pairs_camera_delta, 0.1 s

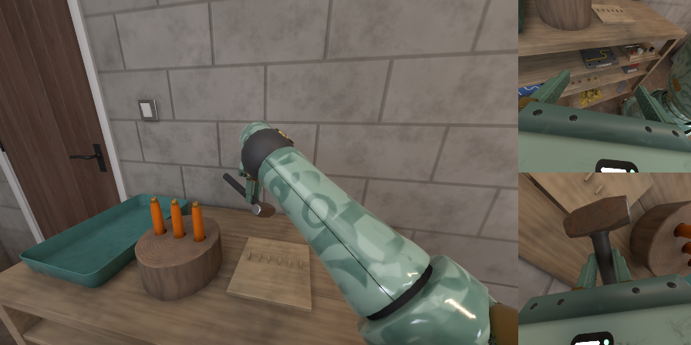R -22 86 622, -12 98 13, -65 2 -76, 25. L -352 333 115, 60 18 78, 74 25 -63, 110. Base. Head -48 19. Camera 449, 0 -95 -32

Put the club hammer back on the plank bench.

R: position x=+18 y=+16 z=+19 rotation rx=+3.5 ry=-2.6 rz=-7.8 grip=-25 | L: position x=+0 y=+0 z=-1 rotation rx=+0.2 ry=+0.0 rz=+0.1 | head pan=+0.0 tilt=+0.1
